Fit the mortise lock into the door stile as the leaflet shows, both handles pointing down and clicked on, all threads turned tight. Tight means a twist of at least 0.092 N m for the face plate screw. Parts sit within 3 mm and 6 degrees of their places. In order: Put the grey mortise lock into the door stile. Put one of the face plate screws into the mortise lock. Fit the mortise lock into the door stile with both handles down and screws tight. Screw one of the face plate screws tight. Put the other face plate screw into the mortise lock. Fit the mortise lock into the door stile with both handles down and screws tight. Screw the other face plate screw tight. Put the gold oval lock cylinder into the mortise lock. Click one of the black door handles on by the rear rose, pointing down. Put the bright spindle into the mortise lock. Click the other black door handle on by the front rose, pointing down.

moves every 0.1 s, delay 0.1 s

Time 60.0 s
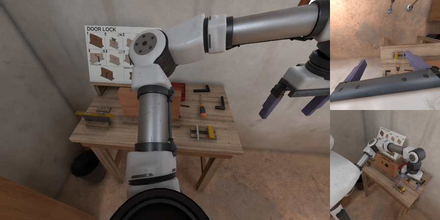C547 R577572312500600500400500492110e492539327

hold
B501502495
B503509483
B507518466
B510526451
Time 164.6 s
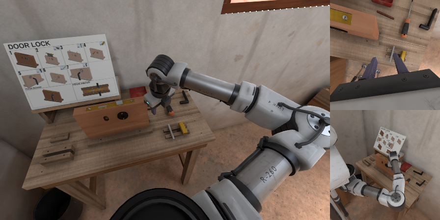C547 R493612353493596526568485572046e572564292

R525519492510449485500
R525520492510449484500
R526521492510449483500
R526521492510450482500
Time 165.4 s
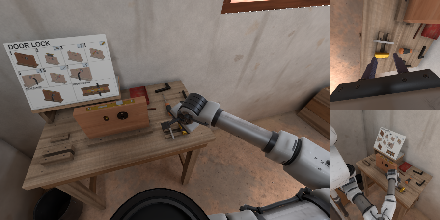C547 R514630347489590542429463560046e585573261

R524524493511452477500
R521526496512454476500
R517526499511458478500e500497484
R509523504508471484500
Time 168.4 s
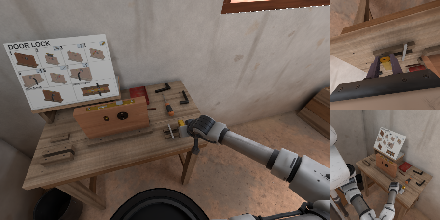C547 R521649352481584550404493474029e587576254

R448484486496501530500
R444486483495501531500
R444488482495500530500e496541491
R444489481495500530500
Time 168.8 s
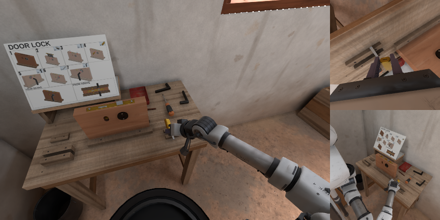C547 R501642346449573546414454478029e586586249

R444489480494500530500
R445488480493499529500
R446487480493498528500
R447486482493498526500
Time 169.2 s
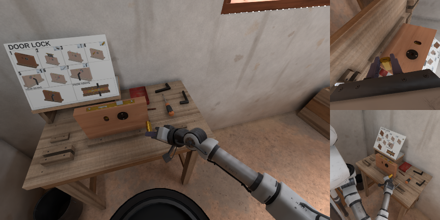C547 R477637338422549540442420483029e583605247

R448484483493498525500
R448482484493497524500
R449481486493497523500
R452481490494497520500e472541514
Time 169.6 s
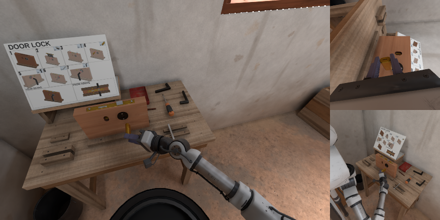C547 R455631331408521534475404491029e575623249

R459482495494497517500
R472487502496498510500
R485493507498499504500
R494498506499500501500
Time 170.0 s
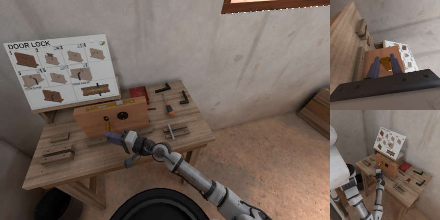C547 R438623329404501529499400500029e565636256

hold
hold
hold
R499499505
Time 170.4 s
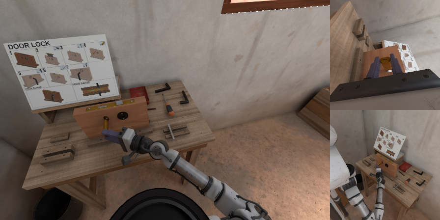C547 R436623331404501529500400501029e564636259

R498499511
R497499514
R496500515
R496500515
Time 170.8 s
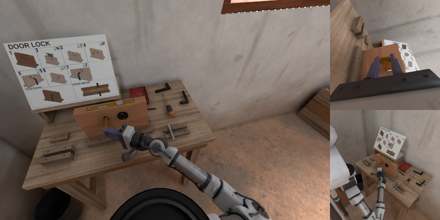C547 R436623334404501529500400501029e563636262

R496500515
R496500515
R496500516
R496500515
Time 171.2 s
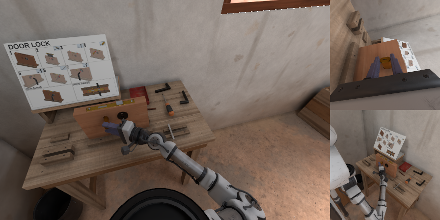C547 R434623341404501529500400500029e560638268

R496500514
R497500513
R498500510
R499500506
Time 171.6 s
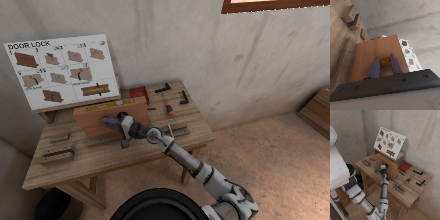C547 R432623347404501529500400501029e557638273

hold
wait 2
R500500500500500500515
hold
hold
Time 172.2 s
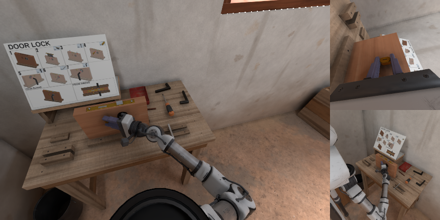C547 R432623348404500529500400501029e556639274

hold
hold
hold
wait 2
R511500497
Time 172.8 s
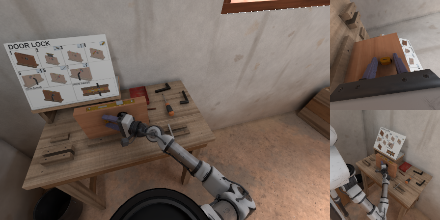C547 R432623348404500529500400501044e556639274

R521499494500500500492
R524492492501500499500
R522484492503500497500
R522472495504501493500
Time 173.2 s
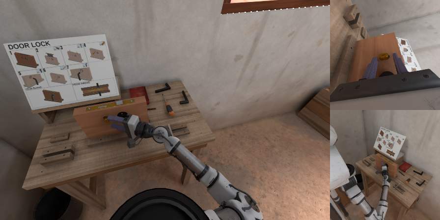C547 R440621346404501529499400499042e559639267

R523461499505501491500
R524456505506500488500
R524457512507500486500
R523462523507500484500
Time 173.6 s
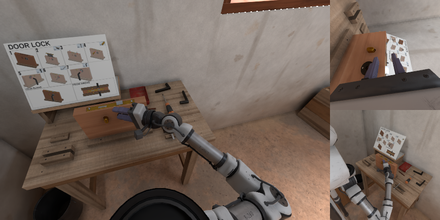C547 R450605346406513530483402492036e571622270

R523469533507500483500
R522480541507500482500
R521492547507500482500
R518504551506499483500
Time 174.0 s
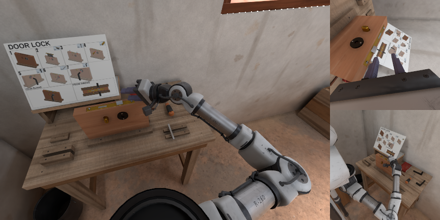C547 R459594361412534533459410482036e576601281

R516513551504499484500
R515521550502500485500
R514527548501502486500
R512532544500502488500
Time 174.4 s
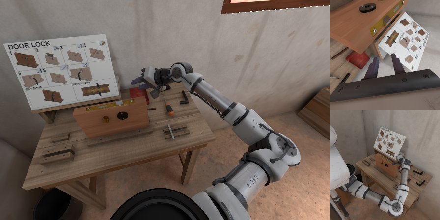C547 R466600382421551533441423477036e571591294

R511534540500502491500
R508530531500501494500
R506522521500501497500
R503512510
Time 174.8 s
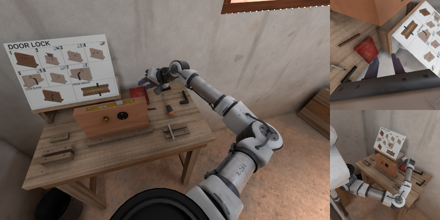C547 R470612397428560534432430478036e565590303

hold
R500500500
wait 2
B504496500
B511489501
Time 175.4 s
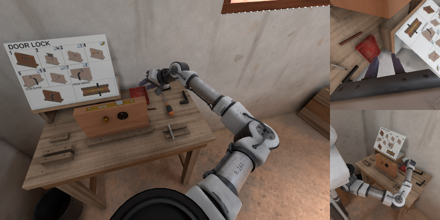C547 R470614398428560535431430479036e564591304

B519481501
B526473501
B531467501
B536463502
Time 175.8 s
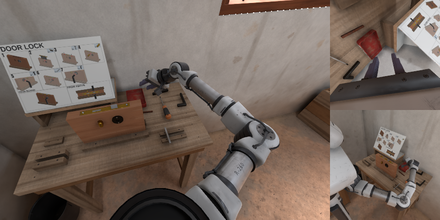C547 R470614398428560535431431479036e564591304

B538461502
B539461502
B537462502
B535465502
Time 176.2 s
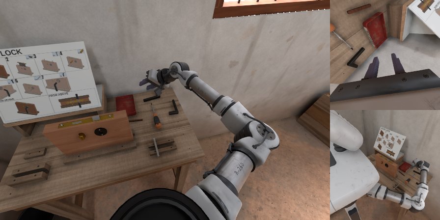C547 R470614398428560535431430479036e564591304

B530469502
B525475501
B517482501
B510490500
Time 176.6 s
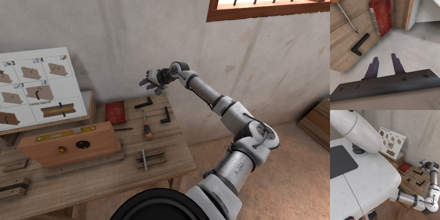C547 R470614398428560535431430479036e563591303

hold
hold
hold
hold
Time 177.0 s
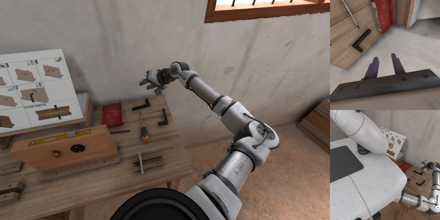C547 R470614398428560535431430479036e564591304

hold
hold
hold
R500512505502499490500
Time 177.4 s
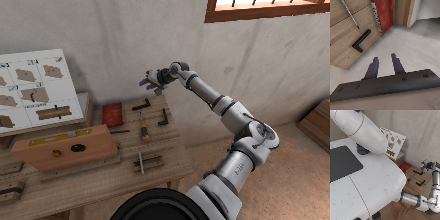C547 R470614398428560535431430479036e564591304

R500526511503497480500
R500539515504495470500
R503546518505493464500
R505547518505492461500
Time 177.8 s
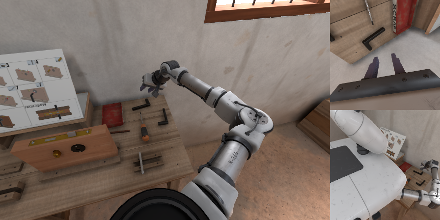C547 R470626403449578535414457472036e559583310

R506543516503492463500
R504534512501494474500
R502525508500496486500
R501514503
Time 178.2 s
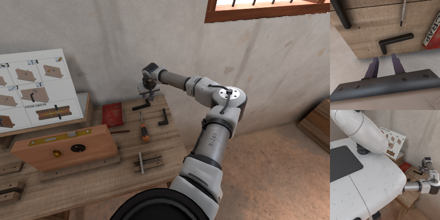C547 R472643409483592534408498461036e544574322

hold
R500500500
hold
R500502501
R498510503501501500500
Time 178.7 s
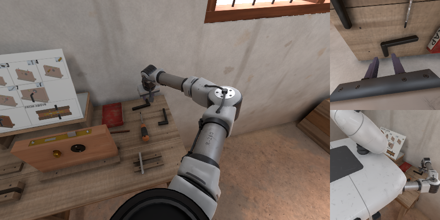C547 R472645409485593534408500460036e541575323

R496518505
R495522506500501500500
R496522507
R497519506
